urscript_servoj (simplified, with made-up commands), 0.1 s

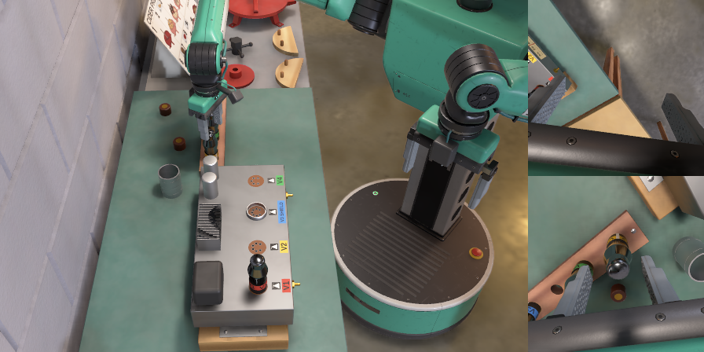R joints 119 65 -123 108 -80 80 -66, 538 -394 140, 0 0 -100, 97 25 0, 56. L joints 127 37 -101 84 -62 105 -132, 590 220 422, 0 0 -100, 0 100 0, 110. Torso joints 549. Base. Camera 1235 416 1094, -51 -46 -73, -67 74 -1
right: servoj([2.0797, 1.1355, -2.1523, 1.8787, -1.4032, 1.3985, -1.1584])
right: rq_move(124)
left: servoj([2.2225, 0.6418, -1.7551, 1.4685, -1.0740, 1.8330, -2.2969])
left: rq_move(0)
set_torso([0.549])
set_base([0.000, 0.000, 0.0000])

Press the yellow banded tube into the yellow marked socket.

right: servoj([2.0142, 1.1463, -2.1445, 1.8651, -1.4424, 1.3595, -1.1637])
left: servoj([2.2228, 0.6411, -1.7550, 1.4672, -1.0738, 1.8337, -2.2972])
set_base([0.000, 0.000, 0.0004])
